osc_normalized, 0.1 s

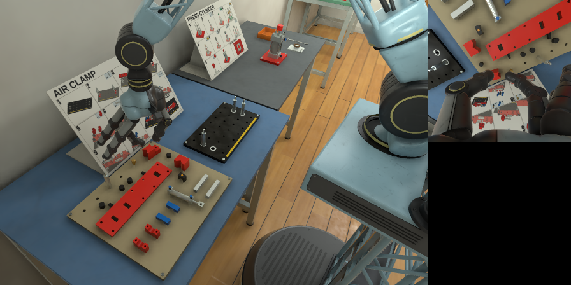R 608 311 994, 0 1 -100, 37 93 1, 23, tips 0 -24 176, 30 124 157, 0 22 178, -30 124 157. Camera 109 683 1547, 42 -60 -68, -79 -61 5

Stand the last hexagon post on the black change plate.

[0.049, 0.173, 0.003, 0.000, 0.000, 0.000, 0.70, 0.000, 0.000, 0.000, 0.000, 0.000, 0.000, 0.000, 0.000, 0.000, 0.000, 0.000, 0.000]
